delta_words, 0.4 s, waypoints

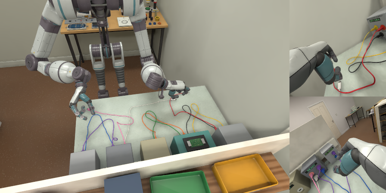R -281 782 524, 64 47 -60, -69 0 -73, 16, tips 21 33 153, 23 83 155, 9 55 93. L 271 835 727, 37 92 11, -89 38 -24, 10, tips 24 -37 134, 26 -80 135, 9 -54 93. Base. Camera 943, 3 76 65, 100 -4 0

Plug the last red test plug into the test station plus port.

R right 0t500500500i499500500m500500500 L right 13 down 12 away 24 tipnear 3 ccw 26 tipright 1 open 1t500500500m500500500 B500500500
